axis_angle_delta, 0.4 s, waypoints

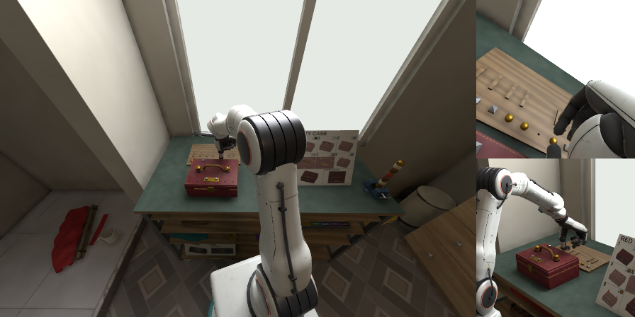R 714 8 100, -5 3 -100, 92 -38 -6, 6, tips 24 47 155, 25 86 157, 9 62 104, -14 57 93, -30 56 85. Base. Camera 21 132 709, 70 -22 -68, -30 -95 0

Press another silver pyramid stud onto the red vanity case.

position: 1.4 -7.8 -2.8; rotation: -0.82 0.12 0.56 0.9; gripper: 0.5; thumb: 0.0 0.0 0.0; index: 0.0 -0.1 0.0; middle: 0.0 0.0 0.1; ring: 0.0 0.0 0.0; little: 0.1 0.0 0.0
base: 0.0 0.0 0.0
